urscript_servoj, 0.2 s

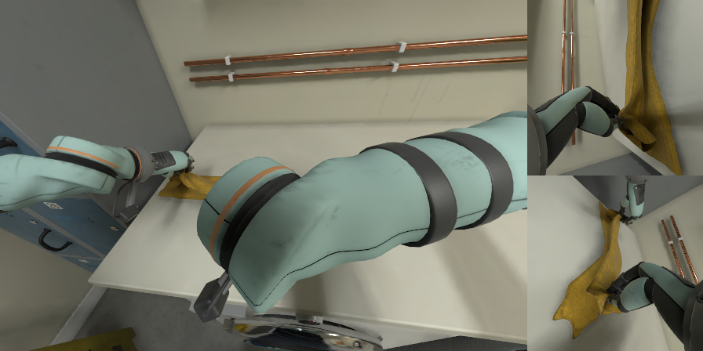R joints 121 30 -68 121 105 -115 110, 411 83 56, 18 -19 -97, 76 65 2, 0, tips 10 37 103, 18 46 104, 4 49 105. L joints 141 113 -117 138 69 -58 31, 521 329 59, 48 44 -76, -73 68 -7, 0, tips 11 -38 102, 18 -49 105, 4 -45 103. Torso joints 105. Base. Head 15 24. Camera 253 25 330, 70 23 -67, 24 -97 -8
servoj([2.1170, 0.5249, -1.1810, 2.1128, 1.8268, -2.0132, 1.9192]) # right
rq_move(255) # right
set_thumb([0.010, 0.037, 0.103]) # right
set_index([0.018, 0.046, 0.104]) # right
set_middle([0.004, 0.049, 0.105]) # right
servoj([2.4634, 1.9643, -2.0449, 2.4123, 1.2019, -1.0182, 0.5369]) # left
rq_move(255) # left
set_thumb([0.011, -0.038, 0.102]) # left
set_index([0.018, -0.049, 0.105]) # left
set_middle([0.004, -0.045, 0.103]) # left
set_torso([0.105])
set_base([0.000, 0.000, 0.0000])
set_head([0.2602, 0.4192])

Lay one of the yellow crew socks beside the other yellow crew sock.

servoj([2.1237, 0.5236, -1.1875, 2.1259, 1.8335, -2.0126, 1.9369]) # right
set_thumb([0.018, 0.068, 0.083]) # right
set_index([0.017, 0.026, 0.093]) # right
set_middle([0.004, 0.037, 0.098]) # right
servoj([2.4564, 1.9788, -2.0447, 2.4308, 1.1939, -1.0242, 0.5429]) # left
set_thumb([0.018, -0.066, 0.084]) # left
set_index([0.016, -0.026, 0.093]) # left
set_middle([0.004, -0.038, 0.100]) # left
set_base([0.000, 0.000, -0.0006])
set_head([0.2603, 0.4206])
